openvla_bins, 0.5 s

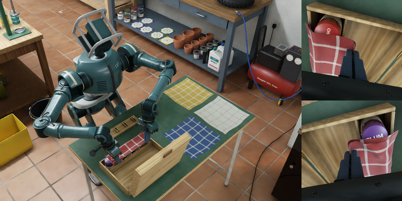R -170 299 1543, 25 70 67, -65 -39 65, 2. L -20 212 1644, -6 89 46, 69 37 -62, 2. Base. Camera 1333, 0 -76 -65

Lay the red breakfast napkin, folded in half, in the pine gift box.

154 169 124 119 137 123 2 155 169 123 118 132 119 14 128 128 128
